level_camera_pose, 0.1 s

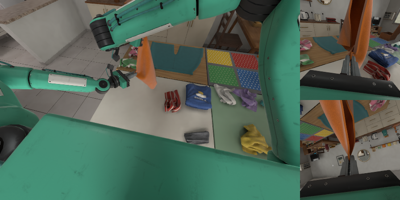R -37 233 498, 47 37 81, -84 -11 53, 3. L -99 452 475, 72 20 66, 67 5 -74, 4. Base. Head 12 58. Camera 1501, 0 85 53, 100 0 0
R491558374547537581416489553003 L475613369572520566567505426004 B500500500 E500500

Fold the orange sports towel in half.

R490557377545530584413495549000 L479613370570517570571502429000
